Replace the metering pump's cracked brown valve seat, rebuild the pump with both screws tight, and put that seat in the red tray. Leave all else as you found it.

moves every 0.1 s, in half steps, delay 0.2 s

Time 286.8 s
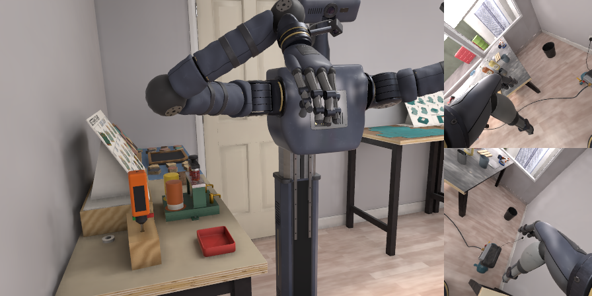C512 R544521397500600500518500402096t515488623i521606624m504606625r487607622l472604602e467509435 L649511412500600500482500598096t515512623i521394624m504394625r487393622l472396602e706496480

B543500500
B537500499
B530500499
B523500500
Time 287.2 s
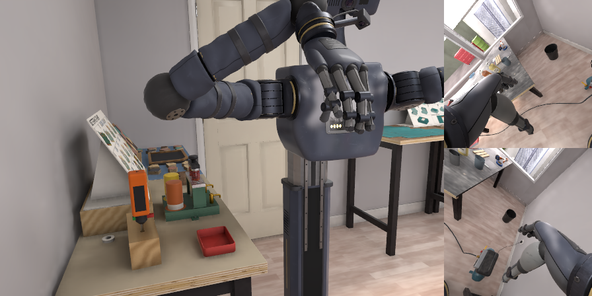C512 R547521376500600500518500402096t515488623i521606624m504606625r487607622l472604602e471509413 L653511391500600500482500598096t515512623i521394624m504394625r487393622l472396602e710496458

B515500500
B508500500
B502500499
B500500496
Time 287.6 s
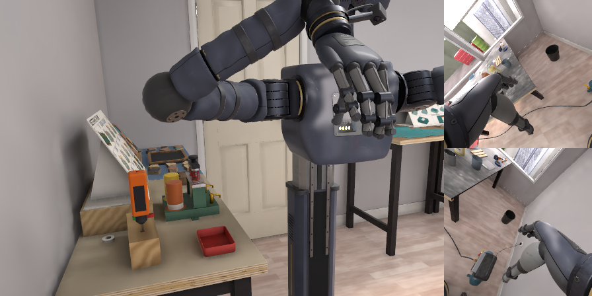C512 R549521367500600500518500402096t515488623i521606624m504606625r487607622l472604602e473509403 L655511382500600500482500598096t515512623i521394624m504394625r487393622l472396602e712496447

B500500491
B500500485
B500500479
B500500473
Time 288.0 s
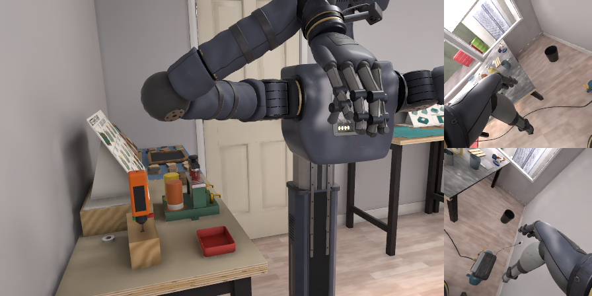C512 R546520369500600500516500401096t515488623i521606624m504606625r487607622l472604602e472509404 L652511381500600500484500599096t515512623i521394624m504394625r487393622l472396602e711496445

B500500468
R497500503 B500500463
L497500500 B500500459
B500500454
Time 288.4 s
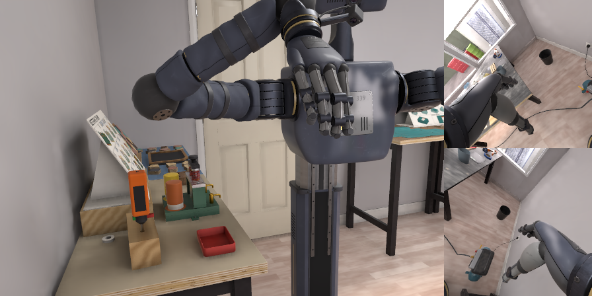C512 R536520372500600500507500400096t515488623i521606624m504606625r487607622l472604602e465509413 L643511375500600500493500600096t515512623i521394624m504394625r487393622l472396602e707496435

L499500499 B500500450
B500500445
R499498501 B500500441
B500500438
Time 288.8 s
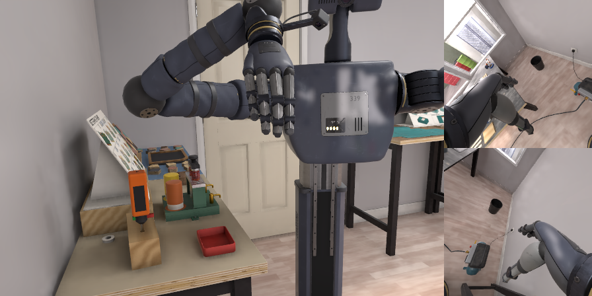C512 R519521380500600500493500400096t515488623i521606624m504606625r487607622l472604602e456509430 L625511367500600500507500600096t515512623i521394624m504394625r487393622l472396602e698496418

B500500435
R499500501 B500500431
B500500427
B500500425
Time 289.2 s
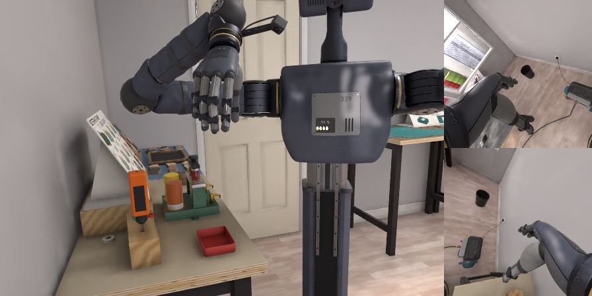C512 R499520394500600500473500404096t515488623i521606624m504606625r487607622l472604602e447509455 L600511361500600500527500596096t515512623i521394624m504394625r487393622l472396602e682496397

B500500423
L499500501 B500500421
B500500419
B500500417
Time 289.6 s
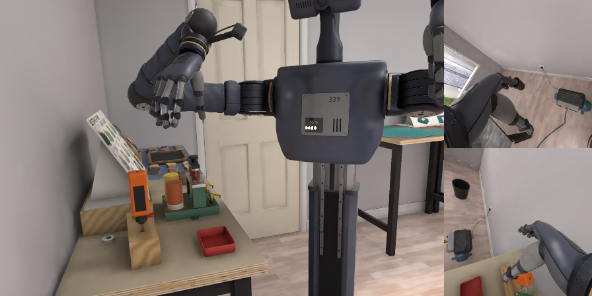C512 R479520417500600500451500413096t515488623i521606624m504606625r487607622l472604602e442509488 L569511360500600500548500587096t515512623i521394624m504394625r487393622l472396602e658496376

B500500416
B500500416
B500500415
B500500415
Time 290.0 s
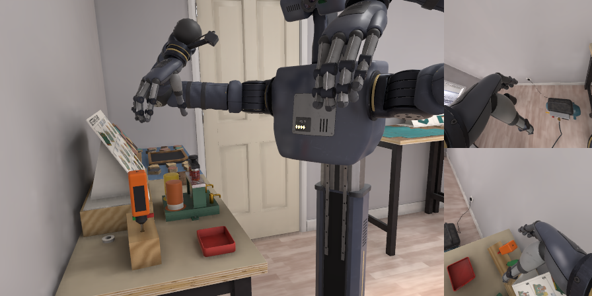C512 R463520445500600500431500428096t515488623i521606624m504606625r487607622l472604602e446509523 L537511368500600500569500572096t515512623i521394624m504394625r487393622l472396602e627496361

B500500415
B500500416
B500500417
B500500419
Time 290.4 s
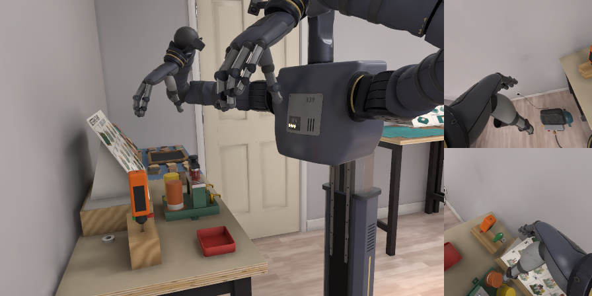C512 R456520478500600500414500448096t515488623i521606624m504606625r487607622l472604602e460509557 L507511384500600500586500552096t515512623i521394624m504394625r487393622l472396602e592496353

B500500421
B500500423
B500500425
B500500427
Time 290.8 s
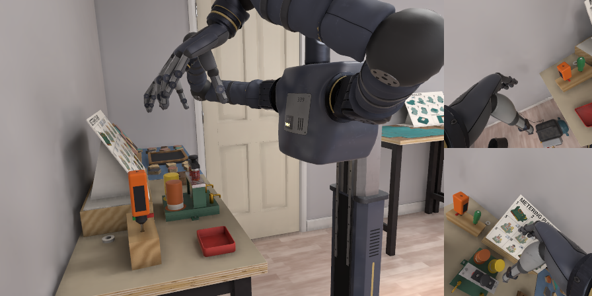C512 R457520509500600500404500471096t515488623i521606624m504606625r487607622l472604602e480509585 L483511406500600500596500529096t515512623i521394624m504394625r487393622l472396602e558496355

B500500430
B500500434
B500500438
B500500441
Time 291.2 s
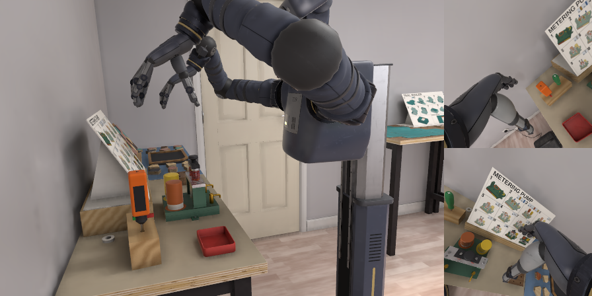C512 R464520536500600500400500493096t515488623i521606624m504606625r487607622l472604602e504509606 L467511430500600500600500507096t515512623i521394624m504394625r487393622l472396602e528496364

B500500445
L501498499 B500500450
B500500454
B500500459
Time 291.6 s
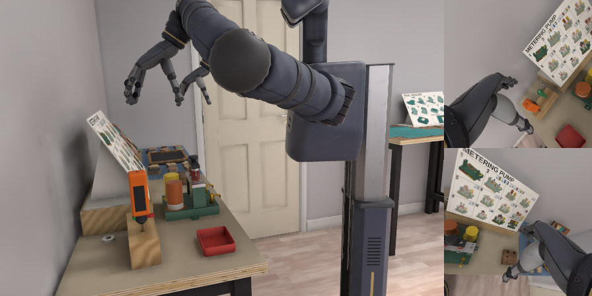C512 R474520556500600500401500511096t515488623i521606624m504606625r487607622l472604602e527509618 L458511451500600500599500489096t515512623i521394624m504394625r487393622l472396602e506496376

R500500497 L500500497 B500500463
B500500468
B500500473
B500500479
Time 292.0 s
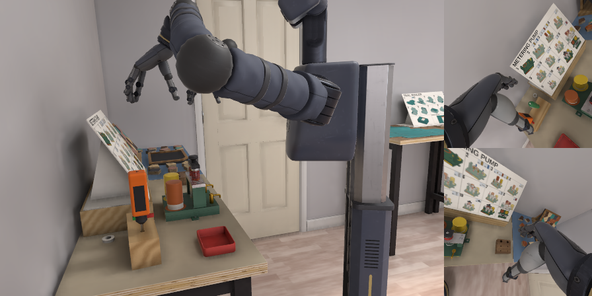C512 R483520569500600500403500523096t515488623i521606624m504606625r487607622l472604602e544509624 L454511466500600500597500477096t515512623i521394624m504394625r487393622l472396602e492496387

L501500499 B500500484
R499500499 B500500490
B500500495
L500500497
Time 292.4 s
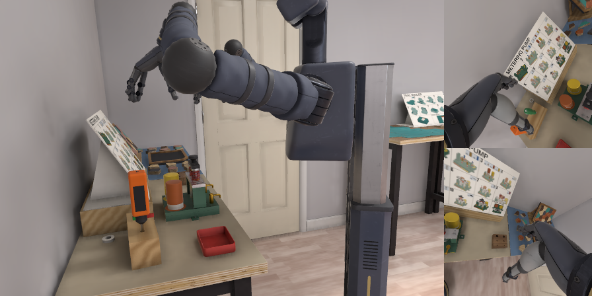C512 R488520575500600500404500529096t515488623i521606624m504606625r487607622l472604602e553509626 L453511474500600500596500471096t515512623i521394624m504394625r487393622l472396602e485496393

hold
hold
hold
hold
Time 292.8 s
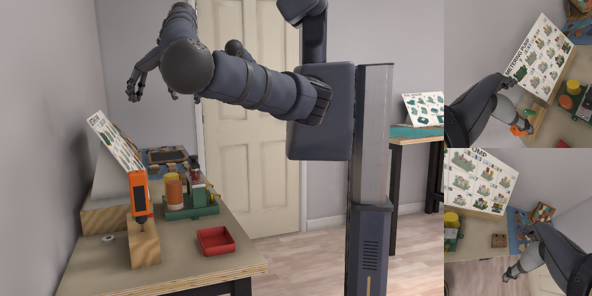C512 R489520575500600500404500529096t515488623i521606624m504606625r487607622l472604602e555509626 L453511474500600500596500471096t515512623i521394624m504394625r487393622l472396602e484496394

Li499500500m500508500r500503501
Li497500500m500530494r500525500l501510505
Li495500500m501552474r501555484l504540505
Li495500500m502550454r502558458l507562483
Lm502528458r502536447l506550456
Ll503522457
